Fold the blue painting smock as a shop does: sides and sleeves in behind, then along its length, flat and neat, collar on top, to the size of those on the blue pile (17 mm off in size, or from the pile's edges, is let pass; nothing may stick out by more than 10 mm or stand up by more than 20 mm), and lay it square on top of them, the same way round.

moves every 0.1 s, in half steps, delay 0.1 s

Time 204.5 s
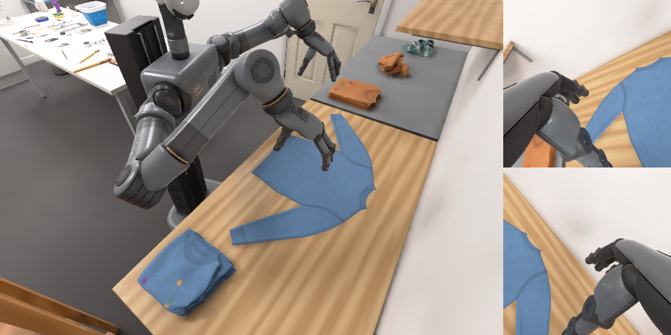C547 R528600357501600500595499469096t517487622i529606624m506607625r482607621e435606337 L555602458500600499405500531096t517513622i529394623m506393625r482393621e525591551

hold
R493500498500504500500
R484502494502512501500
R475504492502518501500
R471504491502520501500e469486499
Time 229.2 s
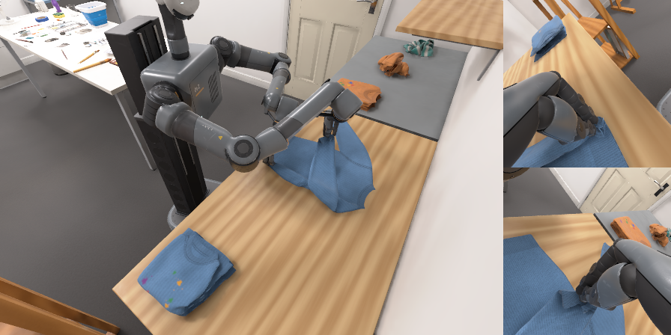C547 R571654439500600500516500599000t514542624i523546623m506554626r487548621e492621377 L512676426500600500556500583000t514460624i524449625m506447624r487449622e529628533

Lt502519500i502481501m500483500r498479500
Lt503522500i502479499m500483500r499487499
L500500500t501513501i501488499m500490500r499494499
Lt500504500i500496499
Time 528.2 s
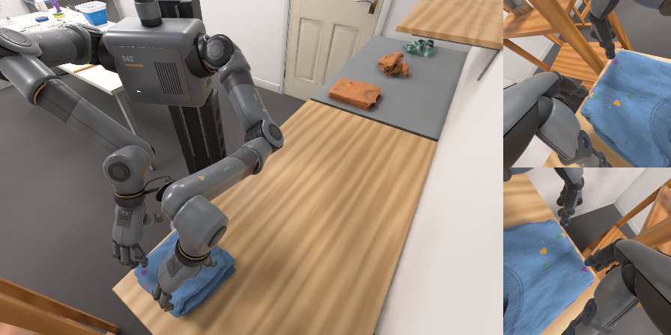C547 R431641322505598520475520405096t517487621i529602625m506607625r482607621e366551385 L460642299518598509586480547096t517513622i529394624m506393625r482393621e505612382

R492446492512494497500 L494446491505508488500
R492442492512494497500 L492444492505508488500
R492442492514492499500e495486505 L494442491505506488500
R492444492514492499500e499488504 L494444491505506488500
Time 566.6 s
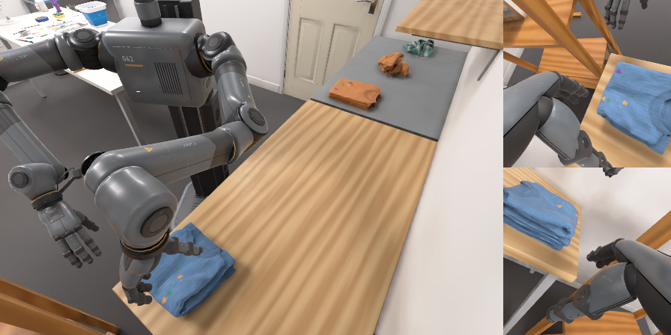C547 R380657329515597483563478426088t556513622i530617619m506619623r481613619e307576415 L458616295536592515586461534096t517513622i529394624m506393625r482393621e494593370

Rt494575457m500523486r497525481
Ri502513486m500515488
Ri501508491m500507493
Rt493505497r500503496
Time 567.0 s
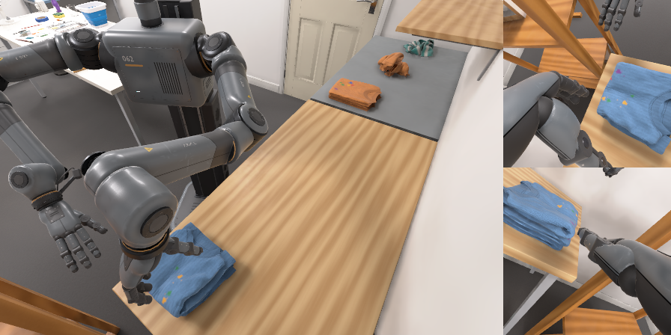C547 R380657329515597483563478426029t566598576i533638602m506650605r478642600e307576415 L458616295536592515586461534096t517513622i529394624m506393625r482393621e494593370

Rt494504499r500502498
hold
Rt496502500
hold
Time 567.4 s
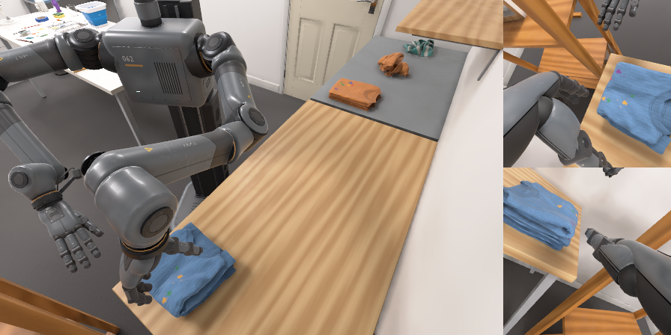C547 R380657329515597483563478426027t559603574i533640600m506653601r478644597e307576415 L458616295536592515586461534096t517513622i529394624m506393625r482393621e494593370

hold
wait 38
R520500499498496499500
R542500496495494495500
R554502495492494494500
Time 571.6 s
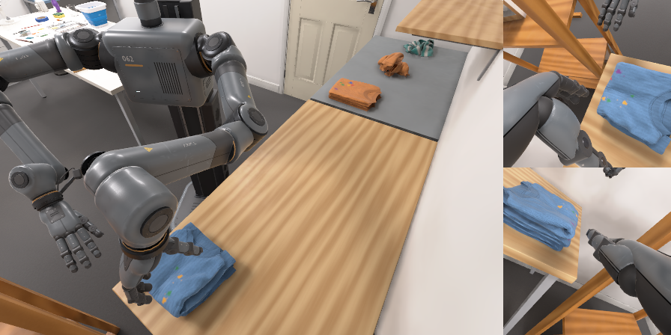C547 R382657328515597483564477427026t558603574i533640600m506653601r478644597e307577414 L458616295536592515586461534096t517513622i529394624m506393625r482393621e494593370

R561502496492494494500
R565502495492492492500
R564502493491492490500
R564506493491492490500
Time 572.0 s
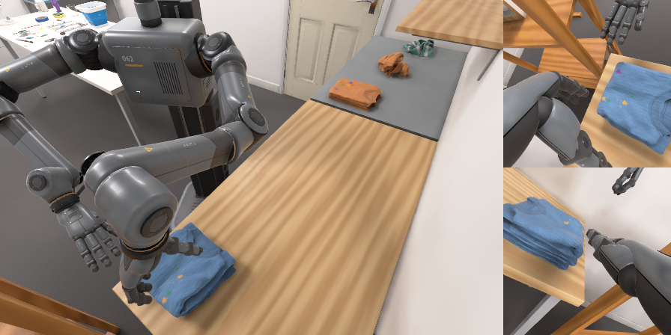C547 R395658327522595479567470432026t558603574i533640600m506653601r478644597e310587412 L458616295536592515586461534096t517513622i529394624m506393625r482393621e494593370

R564508491490490492500
R561510489490490492500
R555514489491492490500
R549524490491494490500
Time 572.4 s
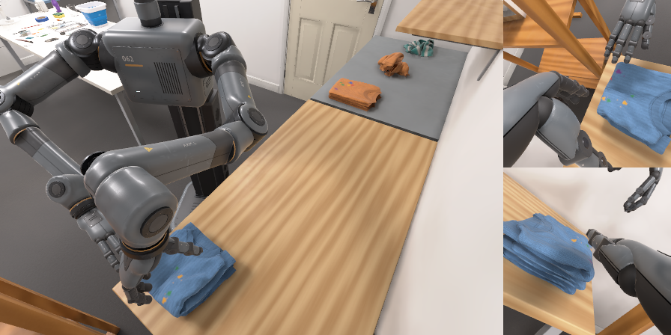C547 R410659325529592474569461439026t558603574i533640600m506653601r478644597e316598408 L458616295536592515586461534096t517513622i529394624m506393625r482393621e494593370

R543534492492494492500
R535540492494496493500
R527536493495496495500
R516526496497498497500
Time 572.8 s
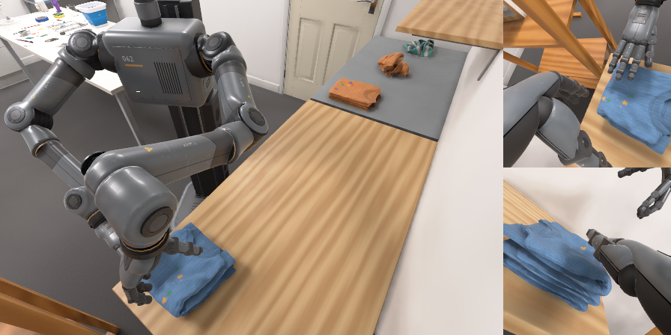C547 R420666323536588471569453444026t558603574i533640600m506653601r478644597e324611408 L458616295536592515586461534096t517513622i529394624m506393625r482393621e494593370

R506518499
R500516502
R498518500
R500520500
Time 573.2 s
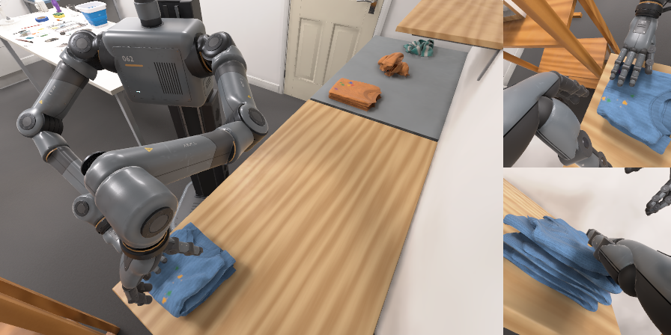C547 R422672322538588470569452446026t558603574i533640600m506653601r478644597e328617410 L458616295536592515586461534096t517513622i529394624m506393625r482393621e494593370

R500520500
R500522500
R500520502
R500518502
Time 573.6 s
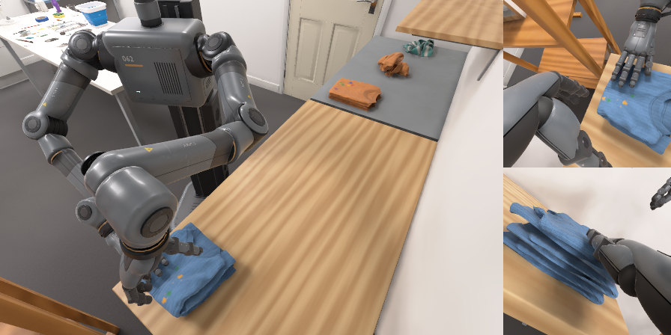C547 R422677322538588470569452446026t558603574i533640600m506653601r478644597e330620411 L458616295536592515586461534096t517513622i529394624m506393625r482393621e494593370

R500514500i500503496
Ri500503495
Ri500503495
Ri500501497
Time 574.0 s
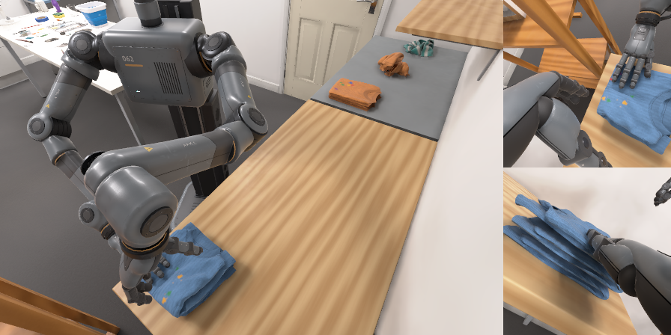C547 R422679322538587470568451446027t558603574i533641599m506653601r478645597e331621411 L458616295536592515586461534096t517513622i529394624m506393625r482393621e494593370

Ri500502496
Ri500502496
Ri500502495
Ri500502494
Ri501504492r500499501
Ri500502497
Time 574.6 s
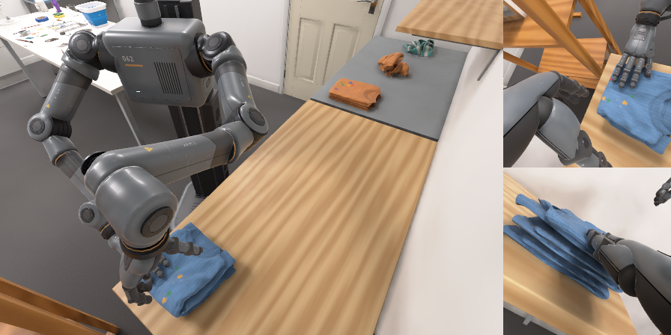C547 R422679322538587470569452446028t558603574i533643594m506653601r478645597e331621411 L458616295536592515586461534096t517513622i529394624m506393625r482393621e494593370

Ri500500502
Ri500500501
Ri500499503
Ri500498503
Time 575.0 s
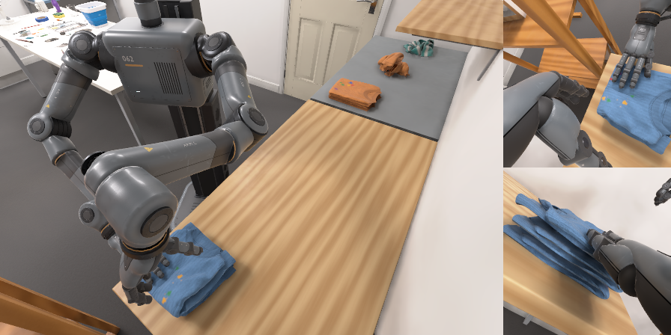C547 R422679322538588470569452446029t558603574i534645593m506653601r478644597e331621411 L458616295536592515586461534096t517513622i529394624m506393625r482393621e494593370

Rm500500501
hold
hold
hold
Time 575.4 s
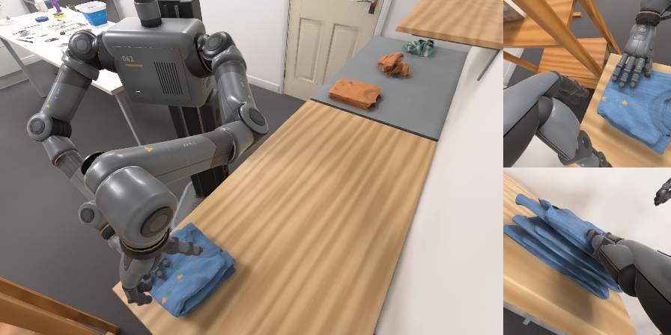C547 R422679322538587470569452446028t558603574i533643596m506653601r478644597e331621411 L458616295536592515586461534096t517513622i529394624m506393625r482393621e494593370

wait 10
Rm500499500
hold
hold
hold
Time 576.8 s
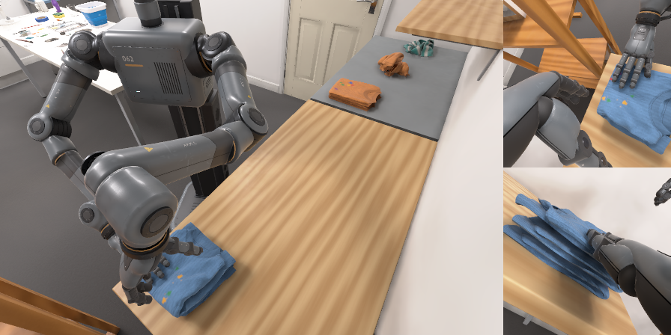C547 R422679322538587470569452446028t558603574i533643596m506652601r478644597e331621411 L458616295536592515586461534096t517513622i529394624m506393625r482393621e494593370

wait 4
Rm500501500
hold
hold
Rm500499501
hold
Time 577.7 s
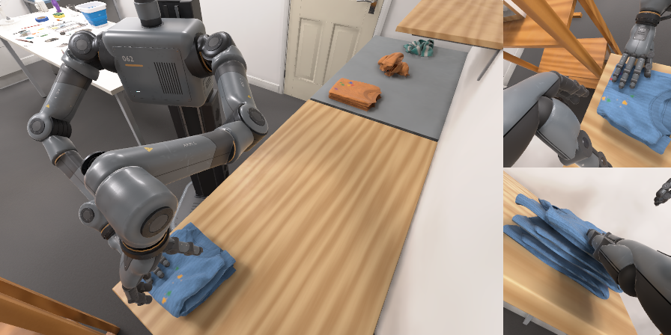C547 R422679322538587470569452446028t558603574i533643596m506653601r478644597e331621411 L458616295536592515586461534096t517513622i529394624m506393625r482393621e494593370

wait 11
Rm500499500
hold
hold
hold
hold
R500504500
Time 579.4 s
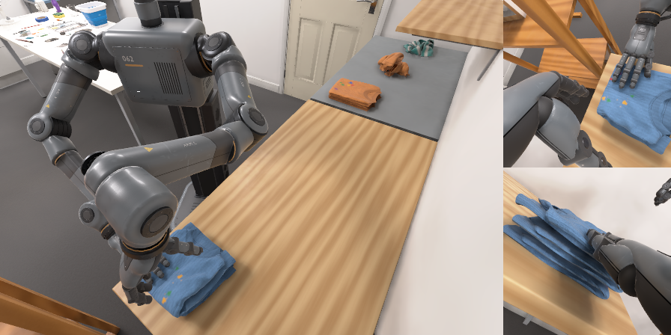C547 R422679322538587470569452446028t558603574i533643596m506652601r478644597e331621411 L458616295536592515586461534096t517513622i529394624m506393625r482393621e494593370

R500506500
R500506500m500500501
R500508500
R500508500m500500501
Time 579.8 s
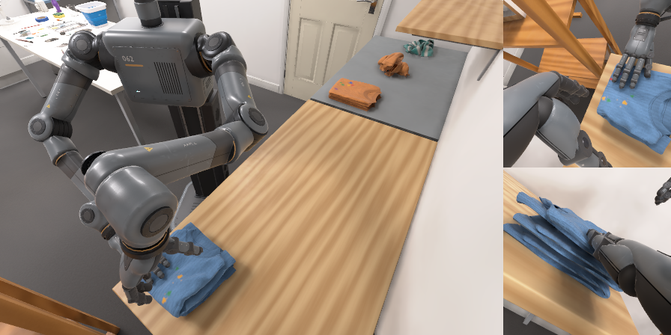C547 R422680322538587470569451446028t558603574i533643596m506653601r478644597e331622411 L458616295536592515586461534096t517513622i529394624m506393625r482393621e494593370

R500508500i500499501
hold
Ri500499502
Rr500498502
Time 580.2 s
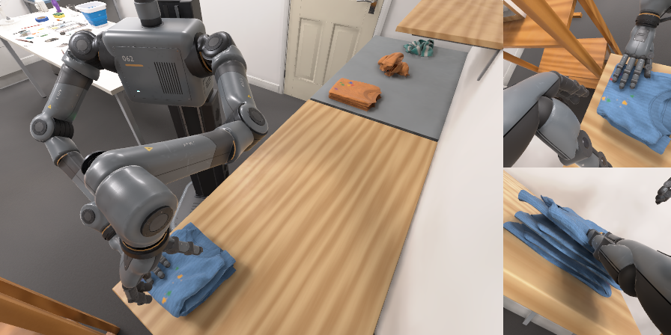C547 R422680322538587470568451446029t558603574i533643596m506654601r478645596e331622412 L458615295536592515586461534096t517513622i529394624m506393625r482393621e494593370

hold
Rt501500500i500498502r500498503
hold
Rm500498502
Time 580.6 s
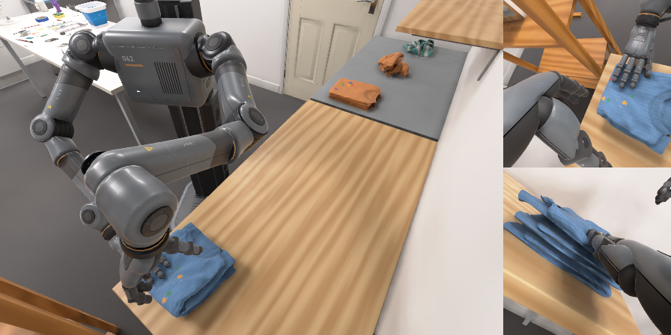C547 R422680322539587470568451446029t558603574i533643596m506654601r478645596e331623412 L458616295536592515586461534096t517513622i529394624m506393625r482393621e494593370

Rt501500500
Rr500497503
Rt501500500
Rt501500500
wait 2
Rt499500500
R500506500t498501500
hold
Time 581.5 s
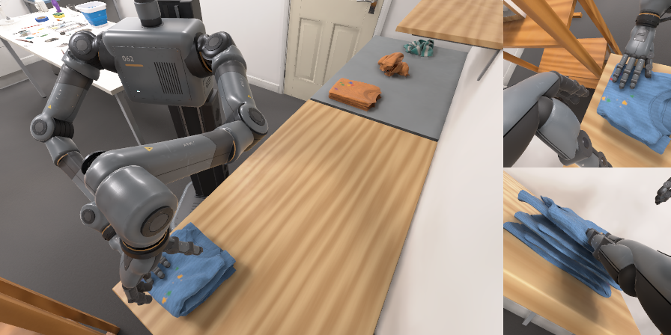C547 R422680322539587470568451446028t559603574i533643596m506653602r478644597e331623412 L458616295536592515586461534096t517513622i529394624m506393625r482393621e494593370

Rt498501500
Rt499500500m500500501
hold
hold
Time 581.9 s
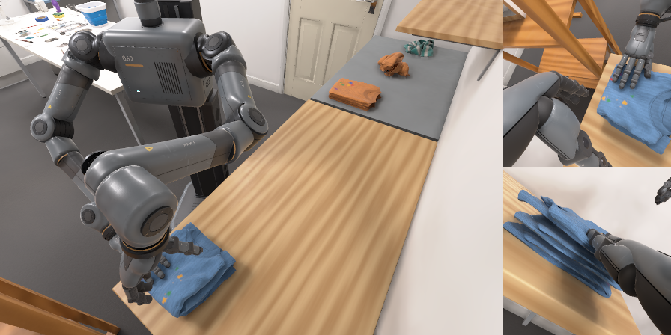C547 R422680322539587469568451446028t558603574i533643596m506654601r478644597e331623412 L458615295536592515586461534096t517513622i529394624m506393625r482393621e494593370

Rt499500500m500499500
Rm500500499
hold
Rt500500501
Rm500501498
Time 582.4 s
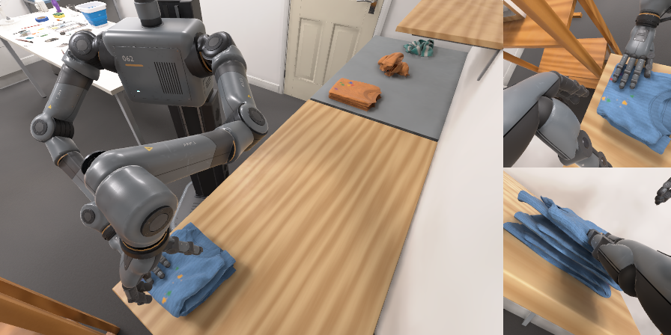C547 R422680322539587469568451446028t557603574i533643596m506653602r478644597e331623412 L458615295536592515586461534096t517513622i529394624m506393625r482393621e494593370

Rm500501497
Rm500501497
Rt501500500m500501496
hold
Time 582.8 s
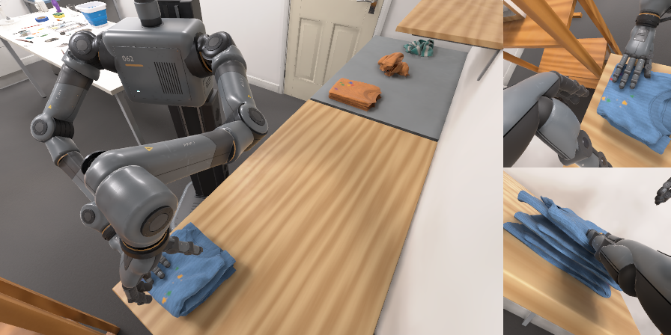C547 R422680322539587469568451446029t558603575i533643596m506654601r478644597e331623412 L458615295536592515586461534096t517513622i529394624m506393625r482393621e494593370

Rt501500499m500501496
Ri500498502m500500499
Rm500500501
Rt499500500m500500502
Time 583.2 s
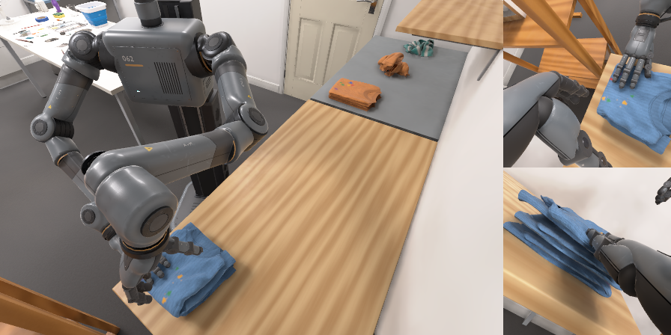C547 R422680322539587470568451446029t559603574i533643596m506655597r478644597e331623412 L458616295536592515586461534096t517513622i529394624m506393625r482393621e494593370

Rt499500500m500499503
Rm500498503r500497503
Rt499500500m500498503
Rm500498502
Ri500499501m500498502
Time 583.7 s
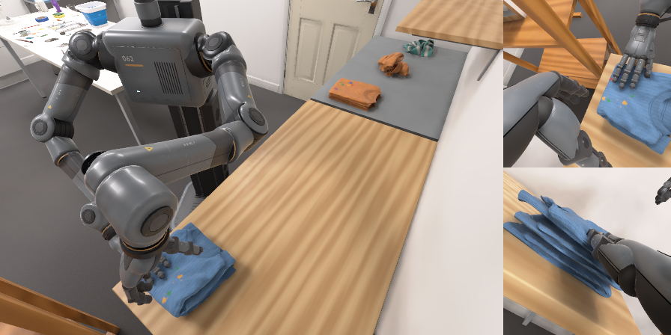C547 R422680322539587469568451446028t557603574i533642597m506654600r478644597e331623412 L458615295536592515586461534096t517513622i529394624m506393625r482393621e494593370

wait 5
Rr500498503
R500500500
R500486500
R500472500
R500464500m500500501
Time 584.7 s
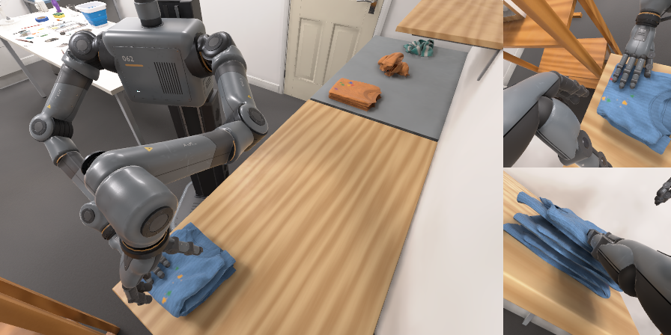C547 R422678322538587470568451446027t557603574i533642597m506652602r478643599e330620411 L458616295536592515586461534096t517513622i529394624m506393625r482393621e494593370

R500462500i500501500m500501500
R500462500i500501499r500502498
R505466497
R520472489500498502500m500502498
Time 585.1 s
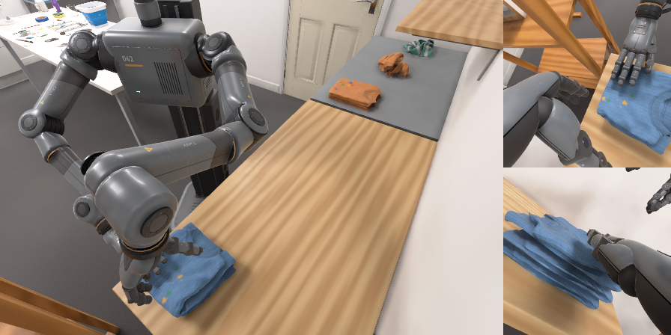C547 R422671322538588470569452445029t557603574i533643596m506653602r478643599e327616409 L458616295536592515586461534096t517513622i529394624m506393625r482393621e494593370

R530478480503500503500i500499500r500502497
R541480474505500505500i500499500
R548484470506500507500i500499500r500501499
R550490467503500505500i501505494r500499501
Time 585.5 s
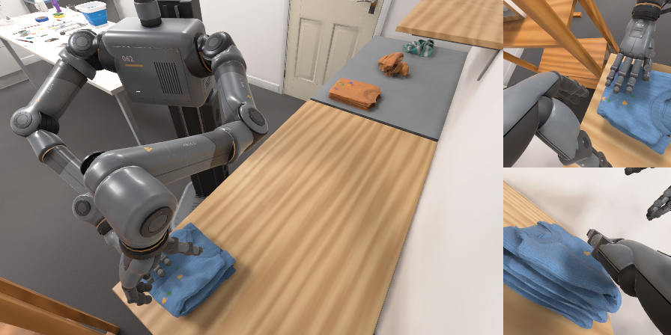C547 R429665317535589473570455444026t557603574i533638603m506654601r478646596e333608399 L458616295536592515586461534096t517513622i529394624m506393625r482393621e494593370

R550498467503500503500i501506493
R546506470503500503500
R544512471
R537516475i500499500
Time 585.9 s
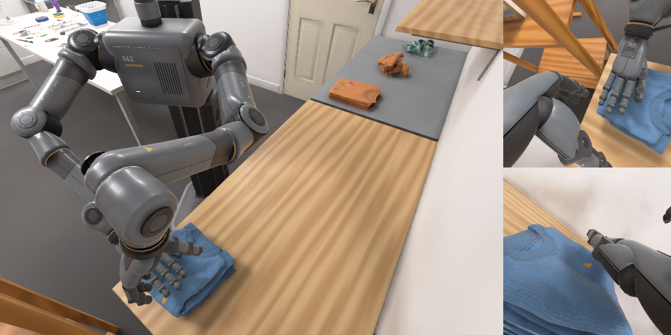C547 R440666310533591475572459443028t557603574i533641599m506654601r478644597e346605392 L458616295536592515586461534096t517513622i529394624m506393625r482393621e494593370

R528518481499500502500
R513516493
R504512499500500500500i501505494
R498514500
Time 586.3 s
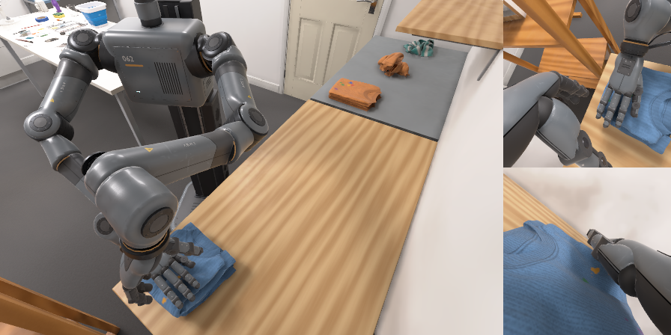C547 R445669307532591475572460444026t557603574i533637603m506654601r478644597e352606391 L458616295536592515586461534096t517513622i529394624m506393625r482393621e494593370

R499516502
R500518502i500499500
R502518500i500499500
R500518500
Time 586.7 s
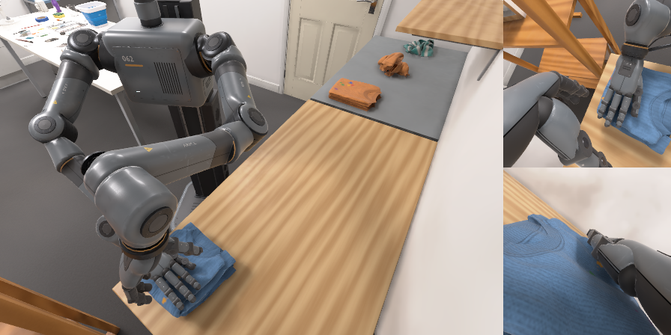C547 R445673307532591475572460444027t557603574i533640600m506654601r478644597e353609392 L458616295536592515586461534096t517513622i529394624m506393625r482393621e494593370

R500518500i501505494
R498518500
R498516500i501505493
R500514500i500501498
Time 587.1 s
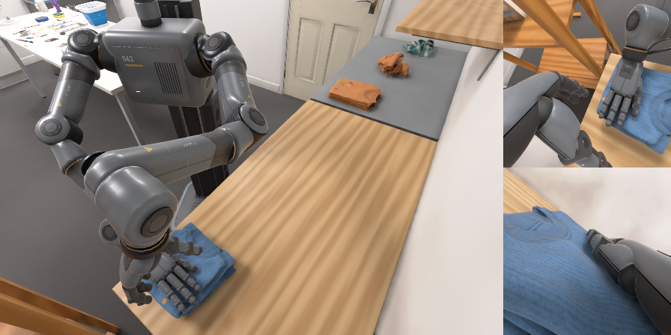C547 R445677307532591475572459444027t557603574i533640600m506654601r478644597e355611393 L458616295536592515586461534096t517513622i529394624m506393625r482393621e494593370

R500512500i500501497
Rt501500500i500501497m500501498
Ri500502496
R500506500i500502495
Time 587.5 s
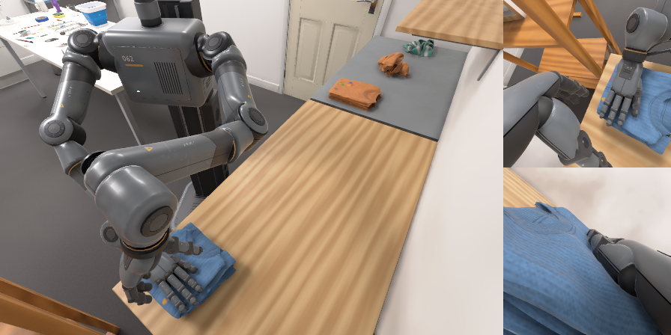C547 R445678307532591475572459444028t557603574i533641599m506654601r478645597e356613393 L458615295536592515586461534096t517513622i529394624m506393625r482393621e494593370

Ri500502494m500502497
Ri501503492m500502496
Rm500502496r500499501
Ri500503497m500502495
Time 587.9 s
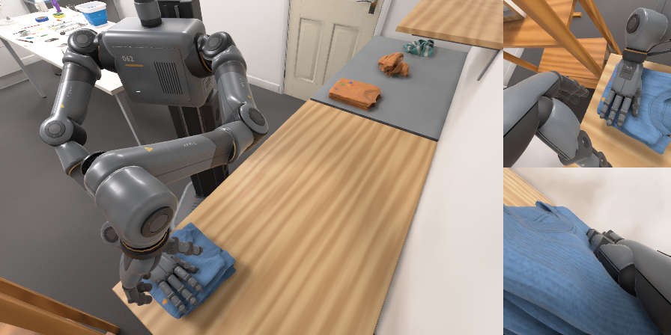C547 R445678307532591475572459444028t558603574i533643593m506653602r478645596e357613393 L458616295536592515586461534096t517513622i529394624m506393625r482393621e494593370

Ri500498505m500503494
Ri500497507m500504492
Rm500504491
Rm500504491
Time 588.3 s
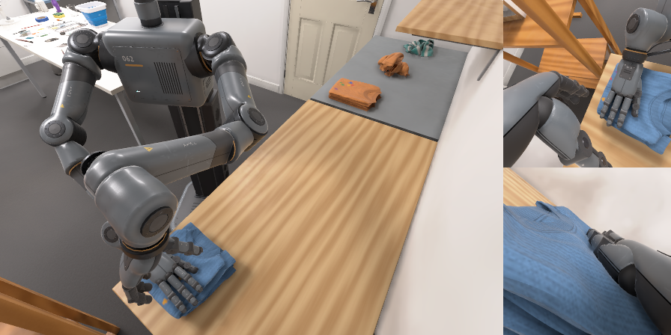C547 R445679307532591475572459444030t558603574i534644594m506655600r478644597e357613393 L458616295536592515586461534096t517513622i529394624m506393625r482393621e494593370

Rm500502495
Ri500499501m500496506
Rm500495509
Ri500499501m500495509
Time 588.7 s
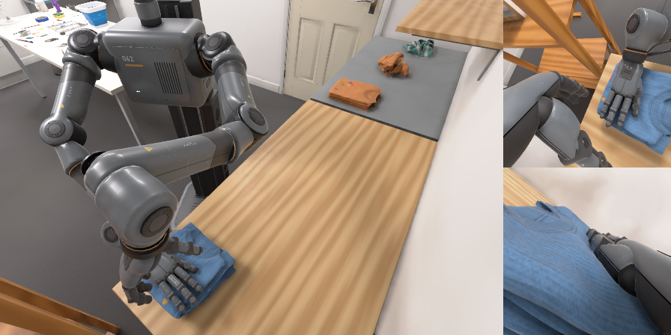C547 R445679307532591475572459444031t558603574i533643596m506658593r478644597e357613393 L458616295536592515586461534096t517513622i529394624m506393625r482393621e494593370

Rm500498503r500499502
hold
Rt500500501m500498501
Rt499500501m500499500r500499500
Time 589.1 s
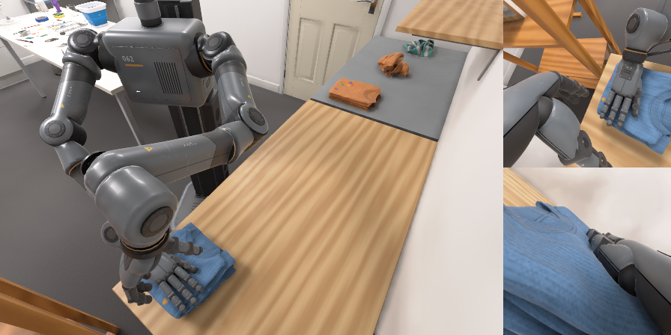C547 R445678307532591475572459444028t558603574i533643596m506652603r478645597e357613393 L458616295536592515586461534096t517513622i529394624m506393625r482393621e494593370

Rm500499499r500500499
R498504500m500500499r500499500
Rm500500498
Rt500500499m500500497
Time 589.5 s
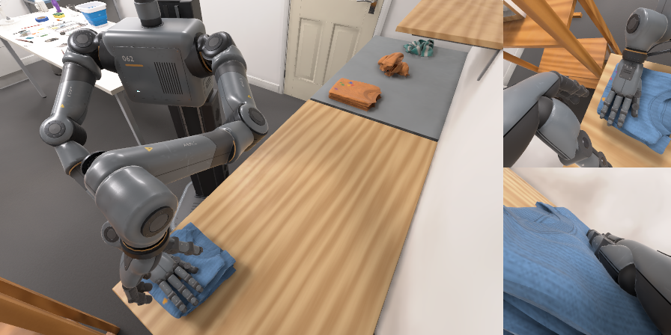C547 R445678307532591475572459444027t557603575i533643597m506651605r478644597e357613393 L458616295536592515586461534096t517513622i529394624m506393625r482393621e494593370

Rm500501496
Rm500503493
Rt499500500
Rm500502497
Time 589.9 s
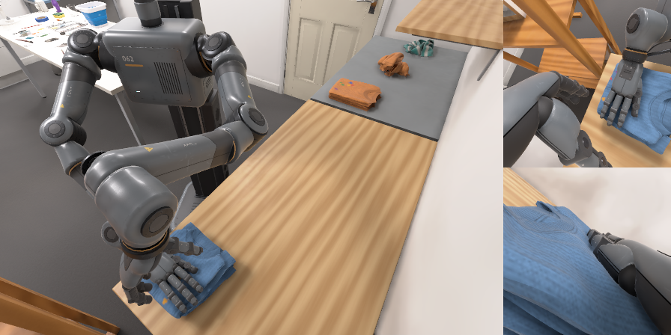C547 R445679307532591475572459444028t557603574i533643597m506653599r478644597e357613393 L458616295536592515586461534096t517513622i529394624m506393625r482393621e494593370

Rt497501500m500502500
Rt496501500
Rm500499503r500500501
Rt497501500m500497504
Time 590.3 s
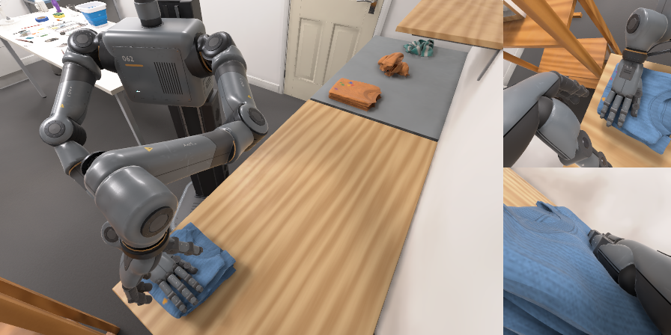C547 R445679307532591475572459444029t554604574i533643597m506656597r478644597e357613393 L458616295536592515586461534096t517513622i529394624m506393625r482393621e494593370

Rt500501500r500499502
hold
hold
Rt499500500
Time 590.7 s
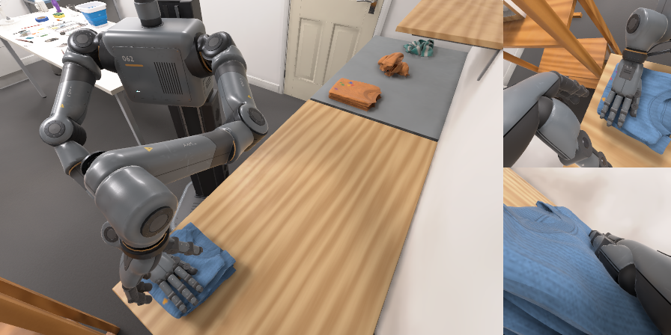C547 R445678307532591475572459444027t554605574i533643597m506653601r478645597e357613393 L458616295536592515586461534096t517513622i529394624m506393625r482393621e494593370

Rt499499500
Rt501499500m500499501
hold
Rt499500500
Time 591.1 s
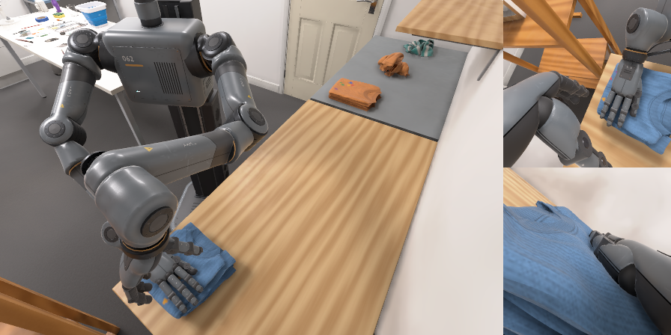C547 R445678307532591475572459444027t554604574i533643597m506653601r478645597e357613393 L458616295536592515586461534096t517513622i529394624m506393625r482393621e494593370

Rt498501500
Rt498501500r500498501
Rt500500499
Rt500499500
Rt499500500
Rt498501501
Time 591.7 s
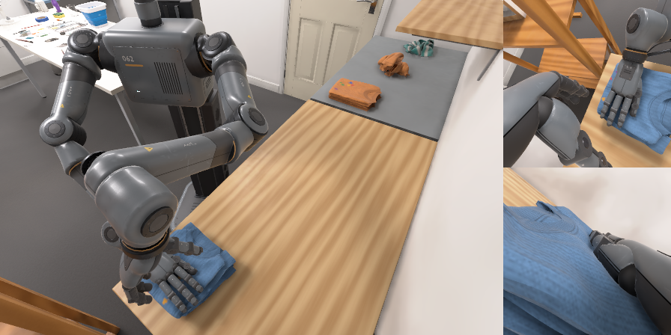C547 R445679307532591475572459444027t553604573i533643597m506653601r478643597e357613393 L458616295536592515586461534096t517513622i529394624m506393625r482393621e494593370

hold
Rr500500501
Rt501500500r500501500
Rt500500499
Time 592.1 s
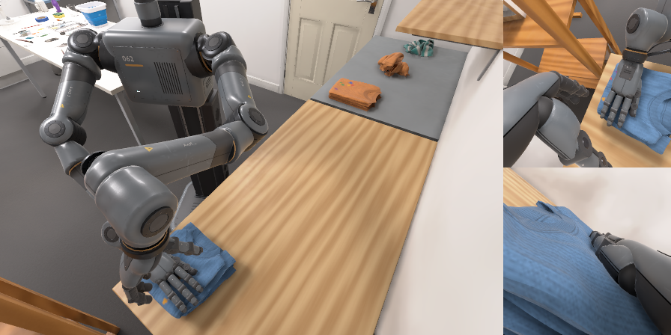C547 R445678307532591475572459444026t552605574i533643597m506653601r478644597e357613393 L458616295536592515586461534096t517513622i529394624m506393625r482393621e494593370

Rt501499499r500499501
R498504500t501499500
R498506500
R500508500t499501500
